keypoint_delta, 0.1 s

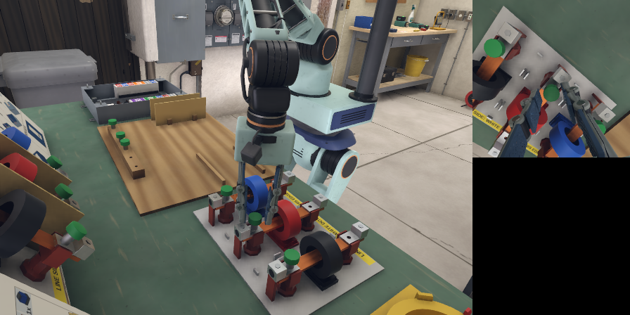R 58 387 488, 0 100 0, -100 0 5, 36. Base. Camera 491, 3 48 87, 100 -5 0

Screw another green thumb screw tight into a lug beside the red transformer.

R500499500464500502536500498 B500500500
